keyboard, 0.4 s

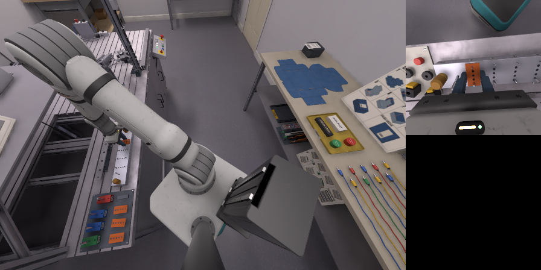R -454 698 345, 0 100 0, 14 0 -99, 31. Base. Camera 734, 0 87 49, 100 0 0

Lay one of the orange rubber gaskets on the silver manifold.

> d1 z15
